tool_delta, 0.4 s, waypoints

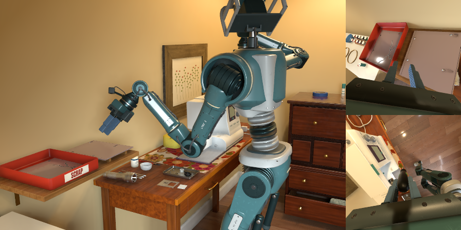R 371 177 1865, 1 100 0, 73 0 -69, 25. L -264 337 1305, -65 73 -20, 30 48 82, 30. Base. Camera 1382, 0 21 98, 100 2 0

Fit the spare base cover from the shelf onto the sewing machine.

R500500500500500500475 L554615461537478535500 B500500500
